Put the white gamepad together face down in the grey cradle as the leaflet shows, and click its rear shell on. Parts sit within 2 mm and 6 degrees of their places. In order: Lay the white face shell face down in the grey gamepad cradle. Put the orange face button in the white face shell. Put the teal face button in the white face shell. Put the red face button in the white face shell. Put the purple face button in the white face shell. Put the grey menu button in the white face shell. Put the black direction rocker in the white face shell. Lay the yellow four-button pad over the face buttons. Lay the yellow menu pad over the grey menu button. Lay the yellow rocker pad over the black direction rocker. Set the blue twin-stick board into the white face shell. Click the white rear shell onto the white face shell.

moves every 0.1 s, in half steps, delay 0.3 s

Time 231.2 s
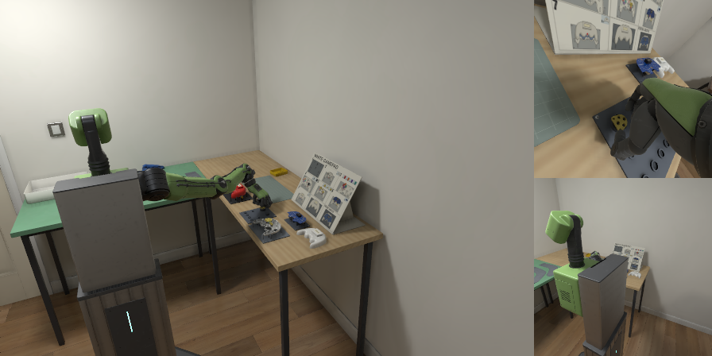C523 R484721677500600504583503444026t516519607i516575608m506544574r490540566e434666620

R500464500
R500476500500498500500
R500488500
hold
hold
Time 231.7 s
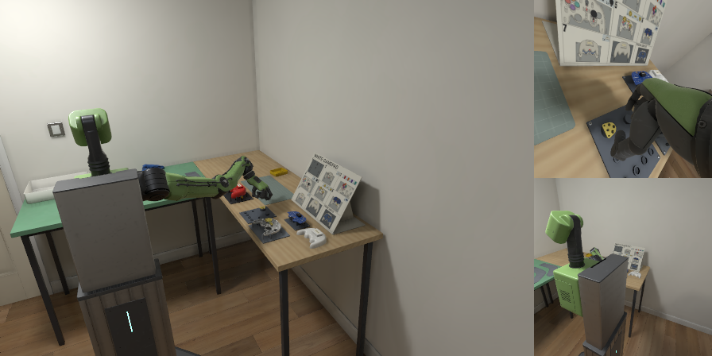C523 R485711677500600500586500450026t516519607i516575608m507544574r490540566e437665619

hold
B500500497
B500500488
B500500474
R501500497500500500500 B500500460
R503500497 B500500448
R503498497 B500500439
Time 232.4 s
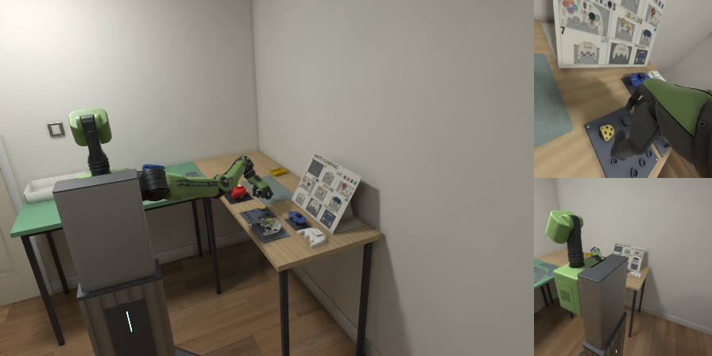C523 R485710676500600500586500450026t516519607i516575608m506544574r490540566e439665618

B500500432
B500500428
B500500427
R500500500 B500500427
B500500430
